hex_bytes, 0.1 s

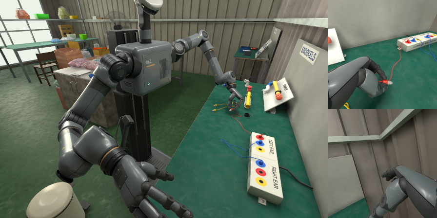R 22 317 180, 85 52 -3, 16 -32 -93, 96, tips 17 -13 122, 29 106 123, 6 107 125, -18 107 121. L 456 515 874, -37 84 -39, -82 -11 56, 0, tips 17 -35 123, 25 -59 124, 6 -44 73, -13 -40 65. Base. Camera 559, 0 51 86, 100 0 0

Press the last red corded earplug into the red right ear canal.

8008008008008008000008008008008008008008008008008008008008AE7DA80583279384AFEE8008008007F980D8028007FF7EF8008007EF800800800
